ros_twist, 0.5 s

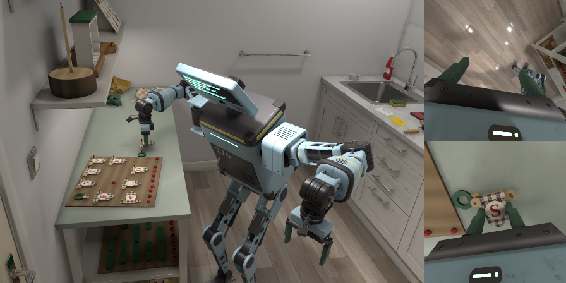R 200 -552 44, -1 0 -100, -57 -82 1, 47. L 428 579 214, 0 0 -100, 0 -100 0, 110. Base. Camera 1192 918 977, -64 -61 -47, -71 71 4

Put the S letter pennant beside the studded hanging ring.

right_twist: {linear: {x: -0.001, y: -0.001, z: -0.008}, angular: {x: 0.00, y: 0.00, z: 0.00}}
right_gripper: {position: 0.037}
left_twist: {linear: {x: 0.000, y: 0.000, z: 0.000}, angular: {x: 0.00, y: 0.00, z: 0.00}}
left_gripper: {position: 0.110}
cmd_vel: {linear: {x: 0.000, y: 0.000}, angular: {z: 0.000}}
